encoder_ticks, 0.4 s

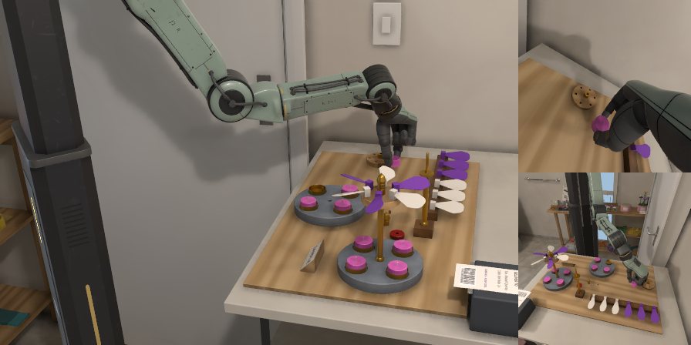R joints 16 23 72 26 -68 -51, 695 -81 914, 1 -4 -100, 87 50 -1, 18, tips 20 30 149, 20 81 150, 8 52 80, -13 50 71. Torso joints 801. Base. Camera -269 -1365 1622, 38 83 -42, 90 -44 -6
2233,2308,2864,2343,1273,1470,18,20,30,149,20,81,150,8,52,80,-13,50,71,801,0,0,2048

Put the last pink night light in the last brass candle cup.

2293,2178,3074,2387,1130,1344,3,21,40,147,21,71,148,8,53,76,-13,50,69,801,0,0,2048
